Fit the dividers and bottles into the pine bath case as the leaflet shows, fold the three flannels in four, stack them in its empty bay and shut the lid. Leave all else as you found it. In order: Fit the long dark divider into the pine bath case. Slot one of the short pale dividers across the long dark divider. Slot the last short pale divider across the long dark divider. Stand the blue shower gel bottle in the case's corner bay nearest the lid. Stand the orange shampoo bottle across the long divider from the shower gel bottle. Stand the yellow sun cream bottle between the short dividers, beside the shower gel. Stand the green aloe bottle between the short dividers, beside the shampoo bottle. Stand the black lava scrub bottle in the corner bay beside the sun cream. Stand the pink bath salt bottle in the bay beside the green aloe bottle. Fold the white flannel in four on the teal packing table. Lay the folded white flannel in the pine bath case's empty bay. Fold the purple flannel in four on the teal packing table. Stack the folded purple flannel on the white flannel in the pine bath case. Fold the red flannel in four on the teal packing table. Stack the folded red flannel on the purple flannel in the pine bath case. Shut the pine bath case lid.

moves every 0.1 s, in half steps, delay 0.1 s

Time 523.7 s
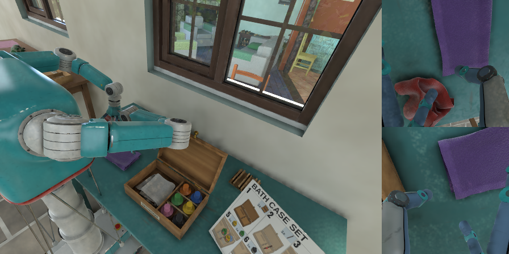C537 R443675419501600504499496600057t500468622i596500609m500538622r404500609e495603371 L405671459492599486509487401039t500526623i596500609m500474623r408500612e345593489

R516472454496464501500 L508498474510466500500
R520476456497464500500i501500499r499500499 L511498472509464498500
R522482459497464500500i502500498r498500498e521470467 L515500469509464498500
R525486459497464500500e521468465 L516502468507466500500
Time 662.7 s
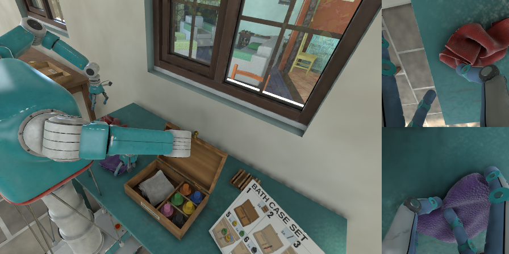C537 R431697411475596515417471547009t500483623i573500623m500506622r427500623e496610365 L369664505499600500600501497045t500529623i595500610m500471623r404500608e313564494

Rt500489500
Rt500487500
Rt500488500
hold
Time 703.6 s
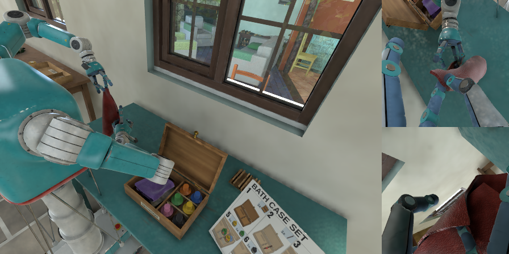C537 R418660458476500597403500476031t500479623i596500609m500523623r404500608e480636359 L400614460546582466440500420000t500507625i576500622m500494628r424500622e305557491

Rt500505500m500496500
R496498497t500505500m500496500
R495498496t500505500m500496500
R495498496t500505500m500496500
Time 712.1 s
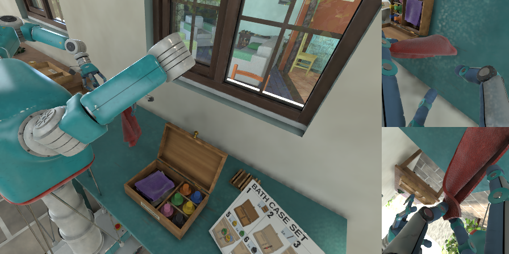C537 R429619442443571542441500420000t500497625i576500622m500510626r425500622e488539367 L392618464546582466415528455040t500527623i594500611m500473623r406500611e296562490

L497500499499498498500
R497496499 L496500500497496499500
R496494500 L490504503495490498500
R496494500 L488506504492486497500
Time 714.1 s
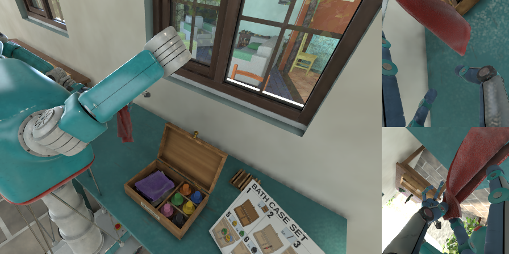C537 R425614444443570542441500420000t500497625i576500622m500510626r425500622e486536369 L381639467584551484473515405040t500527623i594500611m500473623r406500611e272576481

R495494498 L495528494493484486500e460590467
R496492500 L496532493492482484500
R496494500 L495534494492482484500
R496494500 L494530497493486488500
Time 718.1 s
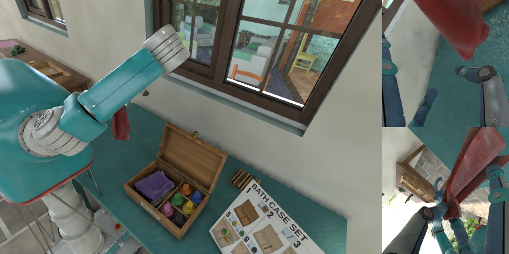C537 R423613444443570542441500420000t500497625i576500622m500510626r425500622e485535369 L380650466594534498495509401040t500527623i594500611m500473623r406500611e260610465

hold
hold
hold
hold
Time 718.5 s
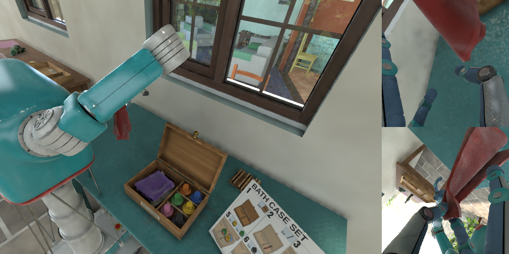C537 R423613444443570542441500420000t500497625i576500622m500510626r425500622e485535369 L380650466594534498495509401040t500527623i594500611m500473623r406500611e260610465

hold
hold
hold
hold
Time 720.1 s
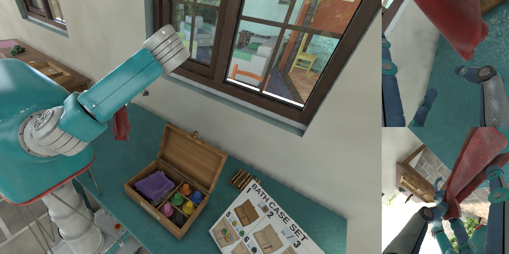C537 R423613444443570542441500420000t500497625i576500622m500510626r425500622e485535369 L380650466594534498495509401040t500527623i594500611m500473623r406500611e260610465

hold
R499496498500502500500
R499496498497504499500 L501498497499500498500
R499498498496508500500 L500500496
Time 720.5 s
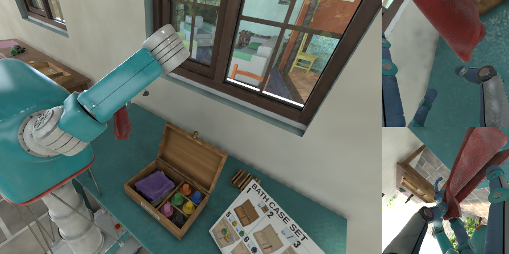C537 R423613444443571542440500420000t500497625i576500622m500510626r425500622e484535369 L380650466594534498495508401040t500527623i594500611m500473623r406500611e260610465

R497498499493514499500 L500502496498498496500
R496496497491518500500 L502502495499498494500
R498496496490522498500 L502502495499498494500
R499496498488526499500 L503504494499498494500
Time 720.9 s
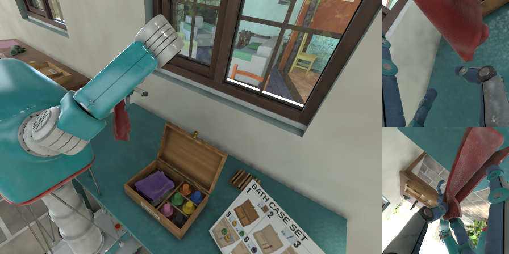C537 R423613444448573544431495427000t500496625i576500622m500510625r425500622e481531370 L380651465595531498496508400040t500527623i594500611m500473623r406500611e260612463

R499496498487526500500 L503504494499498494500
R499496498487528500500 L503504492499496494500
R499496498486528498500 L503504492499496494500
R498496496486526498500 L503504492498498492500
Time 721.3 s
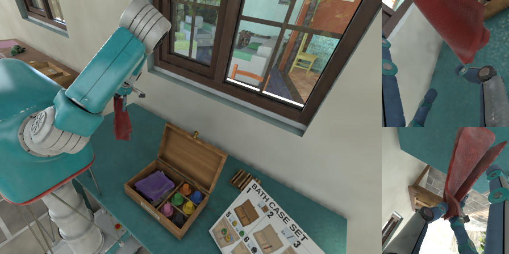C537 R424613444458578547418489443000t500496625i576500622m500510625r425500622e472523371 L381652464596527500499507400040t500527623i594500611m500473623r406500611e260617460

R497496499487526500500 L503504494498498492500
R499498498487528500500 L503506494497498495500
R499498498487528500500 L503506494499498494500
R497496499488528499500 L503506492498498492500
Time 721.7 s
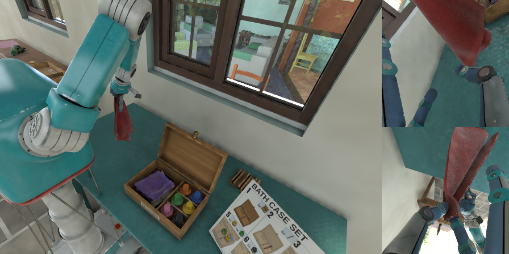C537 R424612444467582546409485462000t500496625i576500622m500510625r425500622e461516372 L382653463598522501500505400040t500527623i594500611m500473623r406500611e260622456

R499496498488528499500 L503506492498498492500
R499496498488528499500 L503506494497498495500
R499498498489528501500 L503506494497498495500
R499498498489528501500 L503506494498498492500
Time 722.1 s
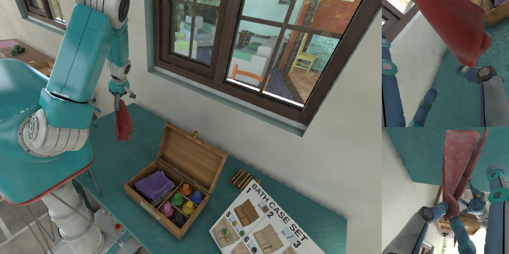C537 R424612444477586545403482484000t500496625i576500622m500510625r425500622e449512373 L383655461598517503502503400040t500527623i594500611m500473623r406500611e261626453

R499496498488530499500 L503506492498498492500e503514489
R497496499490530498500 L501506493499498494500
R497496499490528498500 L502506495499498494500
R499496498491526500500 L503506494499498494500
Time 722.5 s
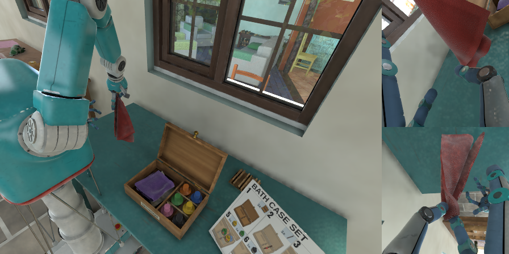C537 R424612444486590542402482507000t500497625i576500622m500510625r425500622e437509374 L384657460599512504504502400040t500527623i594500611m500473623r406500611e261629451

R501498497491524500500 L503506494497498495500e506510495
R500498500491520500500 L503504494497498495500e505508497
R500496500493516499500 L503502496
R499498498496512500500 L501502497499498498500
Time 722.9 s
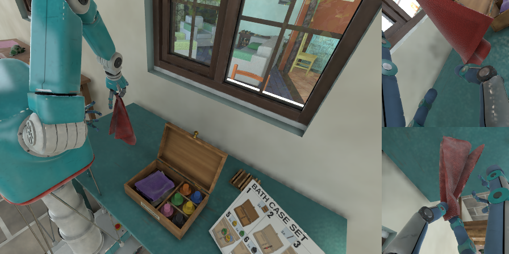C537 R424612444493592538404483524000t500497625i576500622m500510625r425500622e426508375 L384658459600508505505500400040t500527623i594500611m500473623r406500611e262631450

L502500499499500498500
R499498498500502500500m500464471
R500498500500502500500 L500498500
hold
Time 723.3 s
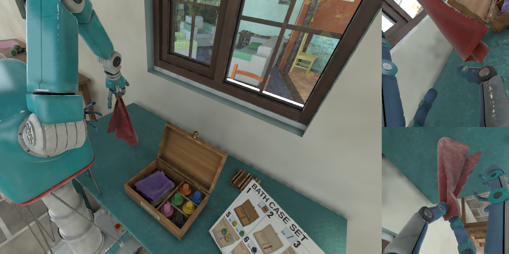C537 R424612443495593537406483528000t500497625i576500622m500510625r425500622e423509375 L385658459600507505505500400040t500527623i594500611m500473623r406500611e263631450

hold
hold
hold
hold
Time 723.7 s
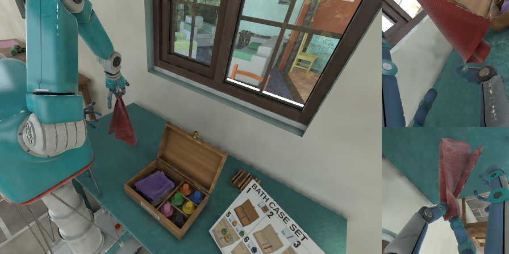C537 R424612443495593537406483529000t500497625i576500622m500510625r425500622e423509375 L385658459600507505505500400040t500527623i594500611m500473623r406500611e263631450

hold
hold
hold
hold
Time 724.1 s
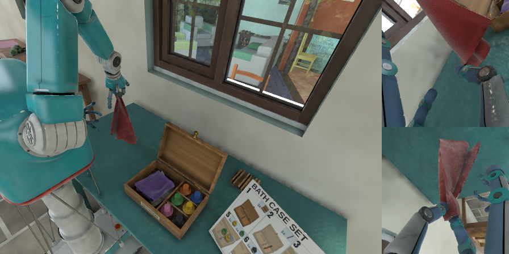C537 R424612443495593537406483529000t500497625i576500622m500510625r425500622e423509375 L385658459600507505505500400040t500527623i594500611m500473623r406500611e263631450

hold
hold
hold
hold
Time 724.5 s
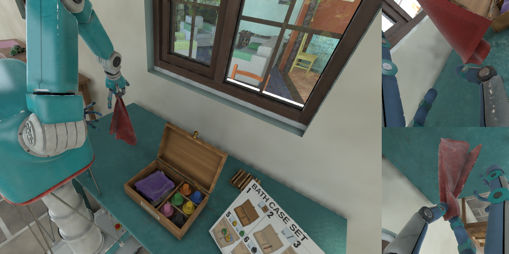C537 R424612443495593537406483529000t500497625i576500622m500510625r425500622e423509375 L385658459600507505505500400040t500527623i594500611m500473623r406500611e263631450

hold
hold
hold
hold
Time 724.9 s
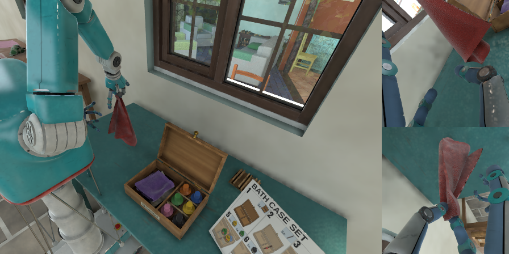C537 R424612443495593537406483529000t500497625i576500622m500510625r425500622e423509375 L385658459600507505505500400040t500527623i594500611m500473623r406500611e263631450

hold
hold
hold
hold
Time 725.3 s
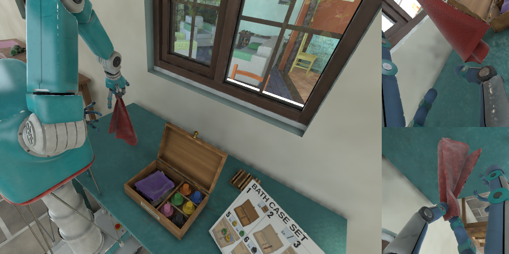C537 R424612444495593537406483529000t500497625i576500622m500510625r425500622e423509375 L385658459600507505505500400040t500527623i594500611m500473623r406500611e263631450

hold
hold
hold
hold
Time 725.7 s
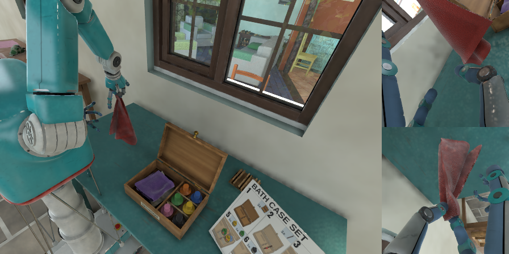C537 R424612443495593537406483529000t500497625i576500622m500510625r425500622e423509375 L385658459600507505505500400040t500527623i594500611m500473623r406500611e263631450

hold
hold
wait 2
Re513500500
Re527500499
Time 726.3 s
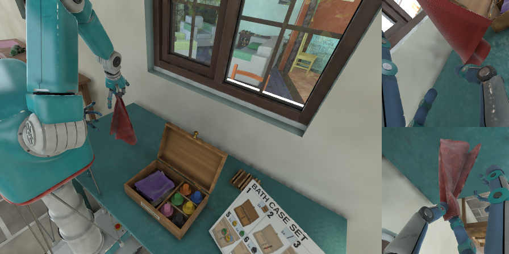C537 R424612443495593537406483529000t500497625i576500622m500510625r425500622e423509375 L385658459600507505505500400040t500527623i594500611m500473623r406500611e263631450

Re532500501
Re532500501
R499496498e532502501
Re532502501
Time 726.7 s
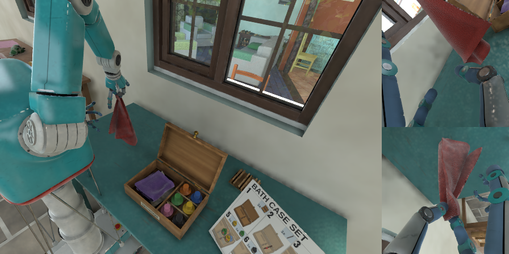C537 R424612443495593537406483529000t500497625i576500622m500510625r425500622e429509375 L385658459600507505505500400040t500527623i594500611m500473623r406500611e263631450

Re532504501
Re532506501
R500498500e535506502
Re538508503
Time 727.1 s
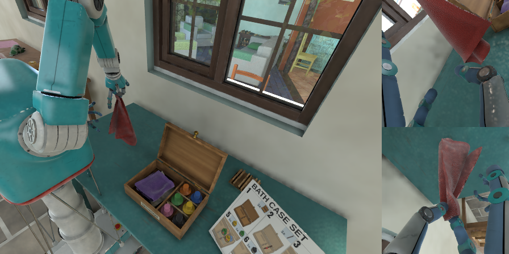C537 R424612443494593537406483529000t500497625i576500622m500510625r425500622e436509375 L385659459600507505505500400040t500527623i594500611m500473623r406500611e263631450

Re539510502
Re544512502
Re549516503
Re555520505
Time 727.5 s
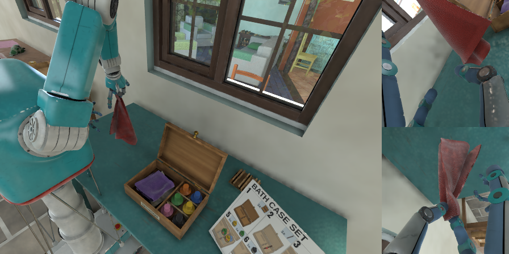C537 R424612443494593537406483528000t500497625i576500622m500510625r425500622e445511375 L385658459600507505505500400040t500527623i594500611m500473623r406500611e263631450

R502496499e561526504
Re566534506
Re572544508
Re573554509
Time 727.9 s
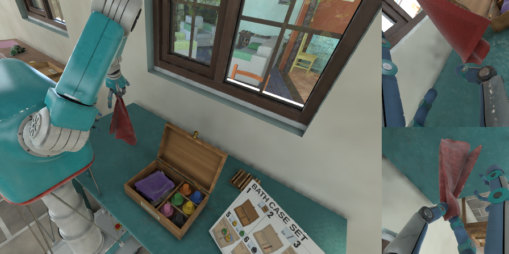C537 R424612443494593537406483529000t500497625i576500622m500510625r425500622e458517376 L385659459600507505505500400040t500527623i594500611m500473623r406500611e263631450

Re572562512
Re565564511
R502496499e540544508
Re515518503
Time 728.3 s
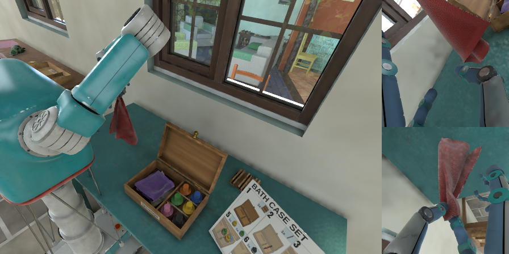C537 R424612443494593537406483529000t500496625i576500622m500510625r425500622e473529378 L385658459600507505505500400040t500527623i594500611m500473623r406500611e263631450

hold
R497498499
hold
hold
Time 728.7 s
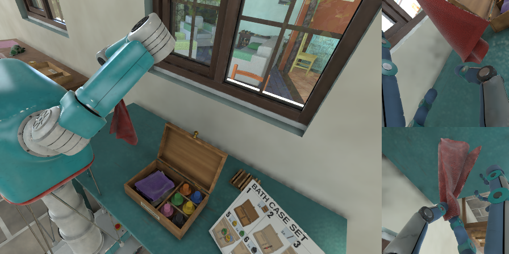C537 R424612443494593537406483528000t500496625i576500622m500510625r425500622e475531378 L385658459600507505505500400040t500527623i594500611m500473623r406500611e263631450

hold
hold
R499498498500502500500e486486498
R499498498500504500500e471470497 L500498496500498500500
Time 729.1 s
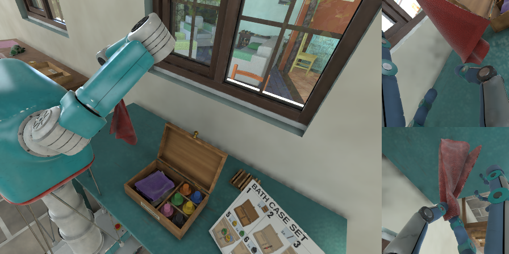C537 R424612444494593537406483528000t500496625i576500622m500510625r425500622e475531378 L385658459600507505505500400040t500527623i594500611m500473623r406500611e263631450

R496500497499506503500e454454495 L499498494
R496498497498512505500e439446491 L500498491501498497500
R499496498499516507500e438450490 L501498488
R499498498500520509500e443460491 L502498487501498497500
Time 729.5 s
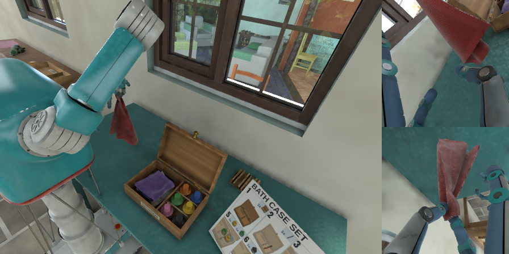C537 R424612443494593536408481534000t500496625i576500622m500510625r425500622e466522377 L385658458600506507507500400040t500527623i594500611m500473623r406500611e263633448

R499498498498522510500e447466494 L503498485
R499498498499524512500e451474497 L503498485502496499500
R500498500499524512500 L503498485501496497500
R499500498498524510500 L502498483
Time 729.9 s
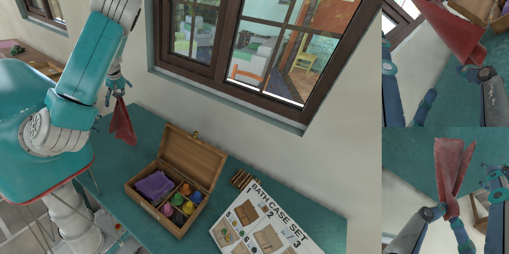C537 R424612444493593537416475548000t500497625i576500622m500510625r425500622e454515375 L385659455600505508508500400040t500527623i594500611m500473623r406500611e263636443

R500498500498522510500 L502500483499498498500
R500498500499522512500 L503500485499496498500
R499498498499524512500 L503498485501496497500
R499498498499524512500 L504498482
